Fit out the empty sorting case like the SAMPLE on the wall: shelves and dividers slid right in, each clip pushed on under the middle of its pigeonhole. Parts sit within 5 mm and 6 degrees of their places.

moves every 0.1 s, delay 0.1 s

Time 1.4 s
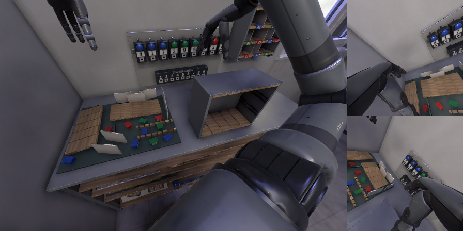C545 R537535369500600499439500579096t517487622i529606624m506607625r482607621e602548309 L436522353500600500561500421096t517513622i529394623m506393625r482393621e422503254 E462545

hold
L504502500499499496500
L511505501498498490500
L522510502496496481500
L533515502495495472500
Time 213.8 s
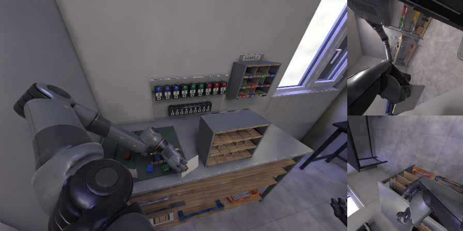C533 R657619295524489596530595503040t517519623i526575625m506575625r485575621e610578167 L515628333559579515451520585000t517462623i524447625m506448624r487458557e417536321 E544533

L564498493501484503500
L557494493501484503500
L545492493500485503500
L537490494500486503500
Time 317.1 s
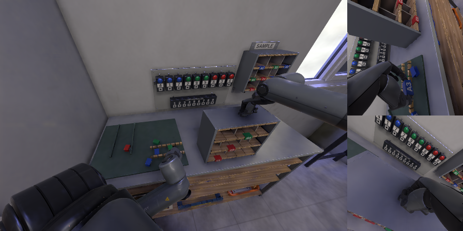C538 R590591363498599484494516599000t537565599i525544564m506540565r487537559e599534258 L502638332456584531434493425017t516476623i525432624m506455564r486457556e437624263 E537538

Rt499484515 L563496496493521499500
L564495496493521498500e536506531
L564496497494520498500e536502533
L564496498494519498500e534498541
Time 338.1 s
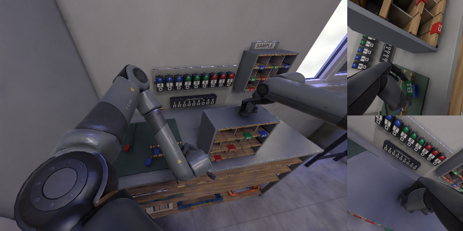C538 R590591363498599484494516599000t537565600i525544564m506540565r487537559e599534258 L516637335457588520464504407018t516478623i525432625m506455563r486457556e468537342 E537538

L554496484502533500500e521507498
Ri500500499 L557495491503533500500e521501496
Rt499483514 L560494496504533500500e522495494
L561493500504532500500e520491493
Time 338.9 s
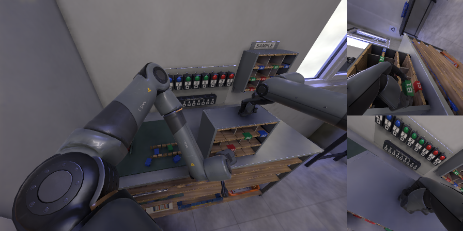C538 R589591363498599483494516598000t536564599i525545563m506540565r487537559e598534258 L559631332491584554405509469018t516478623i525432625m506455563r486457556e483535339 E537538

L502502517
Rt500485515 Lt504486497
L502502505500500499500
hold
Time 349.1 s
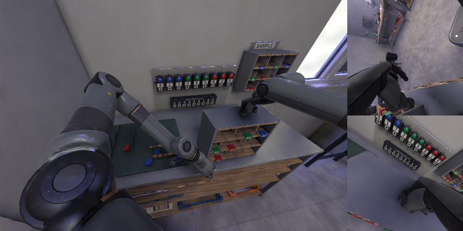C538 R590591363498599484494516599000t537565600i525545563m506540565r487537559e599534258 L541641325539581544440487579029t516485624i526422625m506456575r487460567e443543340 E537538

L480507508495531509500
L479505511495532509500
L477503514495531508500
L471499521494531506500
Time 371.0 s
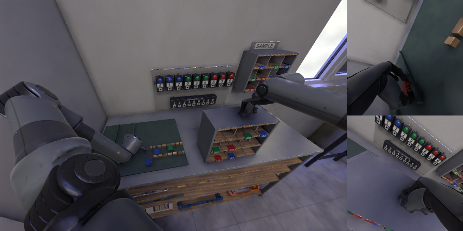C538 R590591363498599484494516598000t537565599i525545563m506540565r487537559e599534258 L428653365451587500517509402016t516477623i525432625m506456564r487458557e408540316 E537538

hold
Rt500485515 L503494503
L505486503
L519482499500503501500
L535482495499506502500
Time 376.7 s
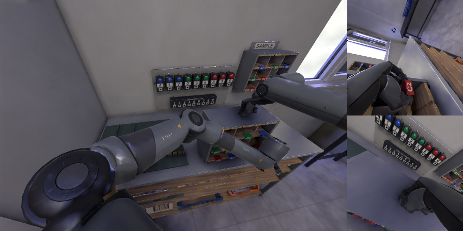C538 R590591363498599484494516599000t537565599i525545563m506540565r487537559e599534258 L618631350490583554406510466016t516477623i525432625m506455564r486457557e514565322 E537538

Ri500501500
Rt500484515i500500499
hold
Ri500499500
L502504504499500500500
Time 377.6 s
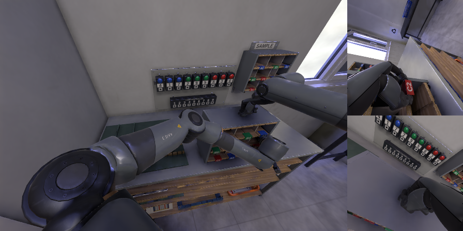C538 R590591363498599484494516598000t537565599i525545563m506540565r487537559e599534258 L618631350491583555406511467016t516476623i525433624m506455564r486457557e513566322 E537538

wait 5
Rt500484515
hold
hold
Lt502492499i499507499
Lt500499500i500501500
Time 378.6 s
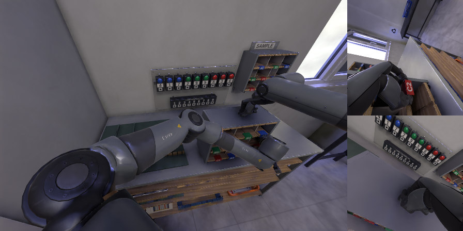C538 R590591363498599484494516598000t537565599i525545563m506540565r487537559e599534258 L618631350490583555406511467016t516476623i525433625m506455564r486457557e513566322 E537538

Ri500499500 Lt500501500i500499500
Lt500501500i500499500
Lt500502500i500498500
Lt500502500i500498500
Lt500508500i501491500m500501504r500501502
Lt500508500i501489500m500500506r500502507
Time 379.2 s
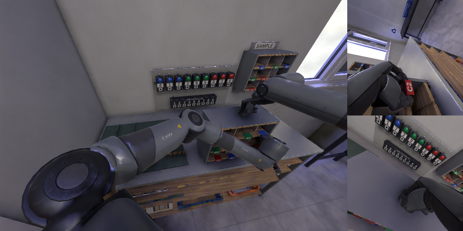C538 R590591363498599484494516598000t537565599i525545563m506540565r487537559e599534258 L618631350490583555406511467021t516479623i526430625m506455564r486457557e513566322 E537538

Li501492500m500500506r500502506
Li500497500m500500506r500502509
Lt501501500m500500505r500501509
Lm500500504r500500507
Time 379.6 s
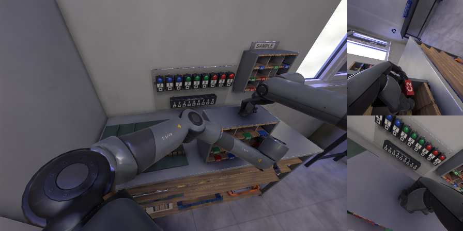C538 R590591363498599484494516598000t537565599i525545563m506540565r487537559e599534258 L618631350491583555406511467033t516487623i527420625m506456570r487460563e513566322 E537538

Lr500499505
L502503504499499501500r500499503
Rt499485516 L503503500m500500501r500499501
L505503493
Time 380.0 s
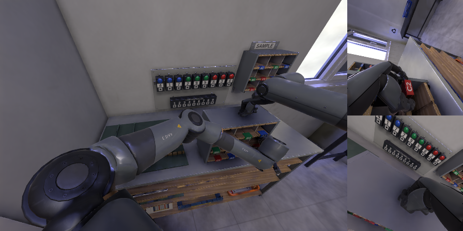C538 R590591363498599484494516598000t537565599i525545563m506540565r487537559e599534258 L618631350490583555406510467033t517487623i527420625m506456574r487460571e514566322 E537538

L506503488502498500500r500500498
L506504490508497500500r500500497
Rt500484515 L506505495514496500500r500500496
L506505498516495499500
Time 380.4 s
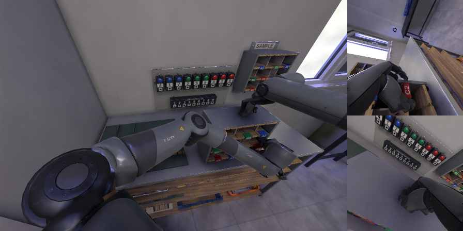C538 R590591363498599484494516599000t536565600i525545563m506540565r487537559e599534258 L619631345489580559407513465033t517487623i527420625m506456575r487459570e516567319 E537538

L506505499514495499500
L505504500511496499500
L504504502507498500500
hold
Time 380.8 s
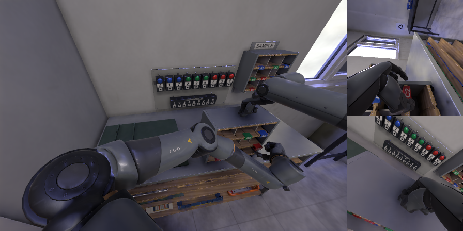C538 R590591363498599484494516599000t537565600i525545563m506540565r487537559e599534258 L620631344485566574410522462033t517487623i527420625m506456575r487459567e522571311 E537538

hold
Lt500498500i500502500
Lt500495500i500505500
hold
Lt500496500i500505500
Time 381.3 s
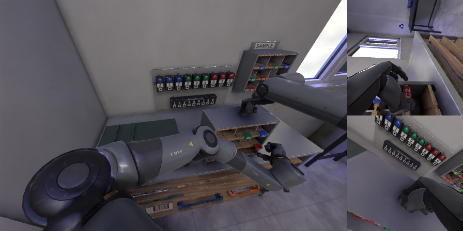C538 R590591363498599484494516599000t537565600i525545563m506540565r487537559e599534258 L620631344485564576410523462031t517486623i526422625m506456575r487459567e522572309 E537538

Lt500496500i500505500
Li500505500
Lt500496500i500505500
Lt500496500i500505500
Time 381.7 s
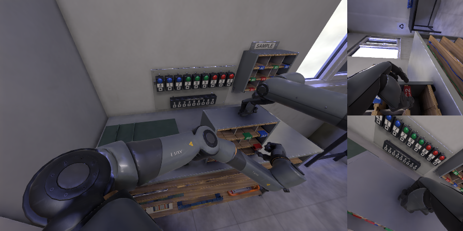C538 R590591363498599484494516599000t537565600i525545563m506540565r487537559e599534258 L620631344485564576410523462022t517481623i526428625m506456575r487459567e522572309 E537538

Lt500496500i500505500
Lt500496500i500505500
Rt500483514 Lt500496500i500505500
Lt500496500i500505500
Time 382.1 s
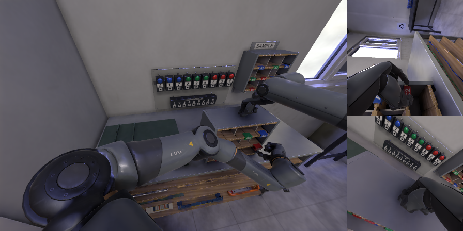C538 R590591363498599484494516599000t537565600i525545563m506540565r487537559e599534258 L620631344485564575410523462014t517476624i525435625m506456575r487459567e522572309 E537538

Lt500496500i500505500
L502503503t500496500i500506500
Lt500496500i500505500
Rt500484515 Lt500495500
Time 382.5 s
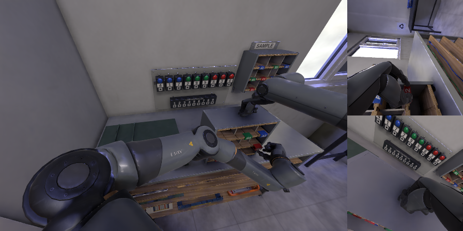C538 R590591363498599484494516598000t537564599i525545563m506540565r487537559e599534258 L620631343485564575410523462007t517472624i525441625m506456575r487459567e522572309 E537538

Lt500495500
Rt500485515 Lt500495500
Lt500497500i500501500
Lt500496499i500505498m500500499r500500499
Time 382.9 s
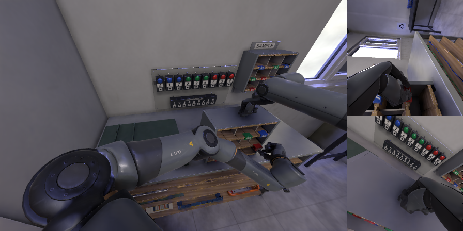C538 R590591363498599483494516598000t537564599i525545563m506540565r487537559e599534258 L620631343485564575410523462000t517466624i524443625m506456575r487459567e522572309 E537538

Lt499499500i500501500m500501500r500501500
L502503505t499499500i500499500
Ri500499500 L501503508m500500501
Rt499485516 L501503511t500499500
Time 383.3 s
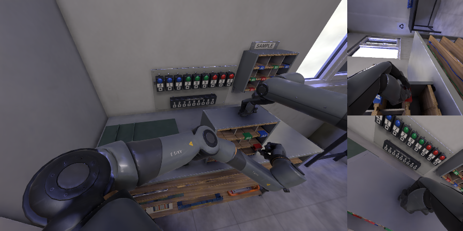C538 R590591363498599483494516598000t537564599i525545563m506540565r487537559e599534258 L620631344485564575410523462000t517464623i524445625m506457575r487460567e522572310 E537538

L500504513
L499503517
L499503520
L499503522
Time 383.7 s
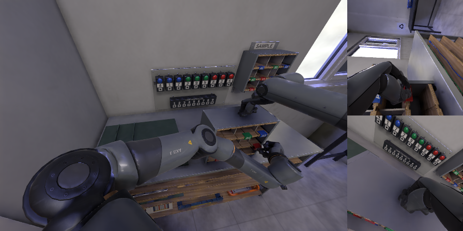C538 R589591363498599484494516598000t537565599i525545563m506540565r487537559e598534259 L620631346485564575410523463000t518464624i524445624m506456575r487460567e521572311 E537538

Rt500484516i500499500 L497504523i500498501
R502526499 L497504521
Rt500483516 L499504518t498499500e499497503
Li500497501
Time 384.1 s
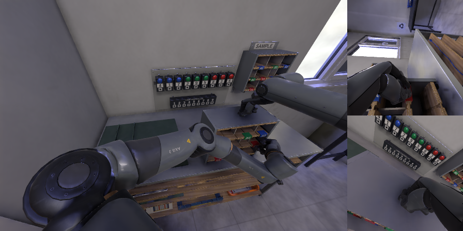C538 R589591363498599484494516599000t537566599i525545563m506540565r487537559e598534259 L619631350486565575410523463000t518464624i524446624m506456575r487460567e520571313 E537538

Rt500482516 L498504517t497498500
Ri500499500 Li501496501
Lt496497499i500495501
Rt500481516
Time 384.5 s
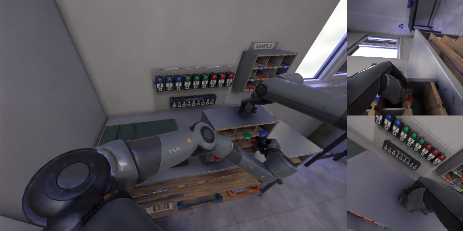C538 R589591364498599484494516599000t537566599i525545563m506540565r487537559e598534259 L619631351485565575410523463000t519464624i524445624m506456575r487460567e520571313 E537538

L499504511
L500504502t495500499i500493502
L496503487t495508499i501487501
R502527498 L490503472498501501500t497516499i502481500
L473501469495503503500t501519500e479495527
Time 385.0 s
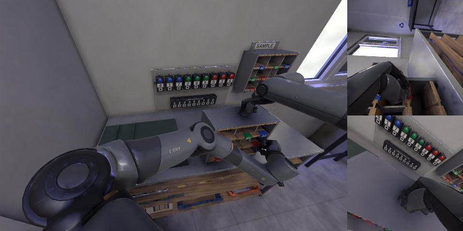C538 R590591363498599484494516599000t537564600i525544563m506540565r487537559e598534258 L618631347485564575410523462000t514464623i525438626m506456575r487460567e520570313 E537538

R502526497 L455498476493503503500t503513501i501492500
L446497481492503503500i500499500
Rt500483515 L444497481492504504500
L446499481491504505500e460490528
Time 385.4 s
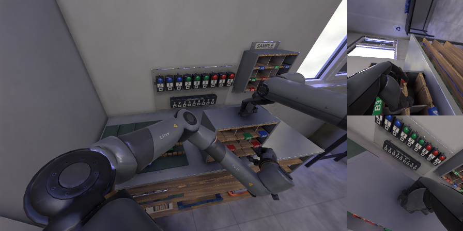C538 R590591363498599484494516599000t537564600i525544563m506540565r487537559e599534258 L601629333486570570408517465025t516482624i526424625m506456575r487460567e507567327 E537538

Rt500484515 L446499482490503506500e459490524
L444501485489503506500e456491521
R502525498t499484515 L442504487487504507500e452491518
L442508490484504509500e448489515
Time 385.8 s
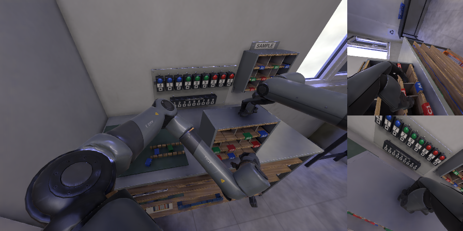C538 R590591363498599484494516598000t537564599i525544563m506540565r487537559e599534258 L575628324486578561405506470025t516482624i526425625m506456575r487460567e488563338 E537538

L443511494481505510500e443487511
L444515499477505511500e438486506
L444519503475506513500e438483500
L446522511473505512500e440477495
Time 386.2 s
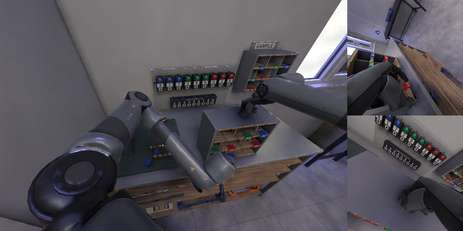C538 R590591363498599483494516598000t537564599i525544563m506540565r487537559e599534258 L549632319479589539403486478025t517482624i526425625m506456575r487460567e463558343 E537538

L448523519472503510500
Rt500485515 L451519529474499504500
L454515540478495499500
L457511548482491495500
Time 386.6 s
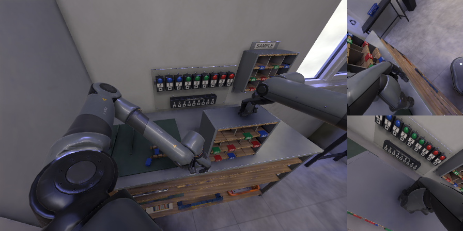C538 R590591363498599483494516598000t537564600i525544563m506540565r487537559e599534258 L525641324468595505405469492025t517482624i526425625m506456575r487460567e438549338 E537538

L462507552485488492500
L465505555488486490500
L467504557490484488500
L470502557492483487500
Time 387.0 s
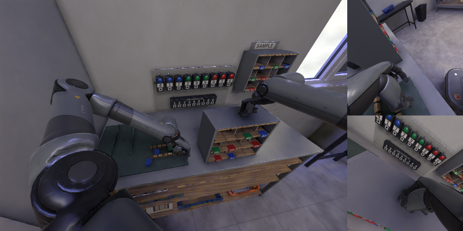C538 R590591363498599483494516598000t537565599i525544563m506540565r487537559e599534258 L508644344482596478404478482025t517482624i526425625m506456575r487460567e424542330 E537538

L472501556494483487500
L479501544495487490500
L487501530497491493500
L496502517498495497500
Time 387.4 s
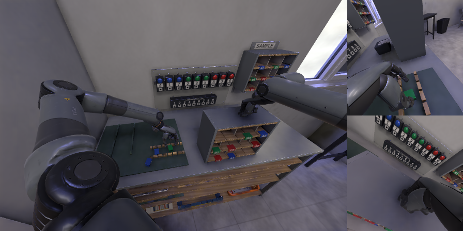C538 R590591363498599483494516598000t537565599i525544563m506540565r487537559e599534258 L496643366506594468408493461025t517482624i526425625m506456575r487460567e419543327 E537538

L500502507499498499500
hold
hold
L503503503
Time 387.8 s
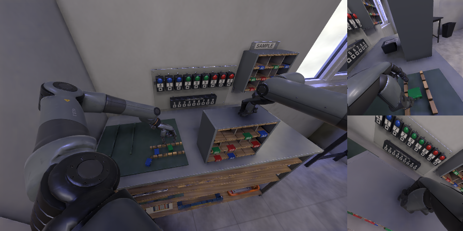C538 R590591363498599483494516598000t537565599i525544563m506540565r487537559e599534258 L495643369512594467410496457025t517482624i526425625m506456575r487460567e419544327 E537538

Rt500485515
L502504503
L502508503
L502512502499501501500
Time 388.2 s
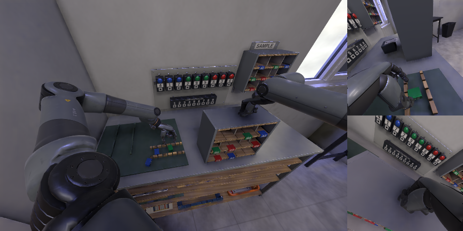C538 R590591363498599483494516598000t537565599i525544563m506540565r487537559e599534258 L495644369512594467410496457025t517482624i526425625m506456575r487460567e419544327 E537538

L503517500e506504505
L504519499
L504519498
Rt499486515 L503517498
